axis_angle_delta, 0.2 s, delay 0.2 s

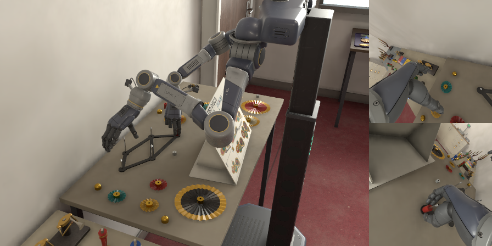R 418 55 831, 0 0 -100, -39 92 0, 26, tips 15 26 124, 24 67 125, 7 68 125, -10 40 61, -22 40 55. L 443 480 1020, 0 0 -100, -54 -84 0, 96, tips 15 12 123, 21 -106 124, 4 -106 125, -13 -107 122, -28 -104 102. Base. Camera -194 1404 1735, 34 -79 -50, -92 -39 0

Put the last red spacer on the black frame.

right position: 0.1 0.0 0.2; gripper: 2.7; thumb: 0.0 0.0 0.0; index: -0.1 0.1 0.0; ring: 0.0 0.0 0.3; little: 0.1 -0.1 0.5
left position: 0.0 0.0 0.0
base: 0.0 0.0 0.0
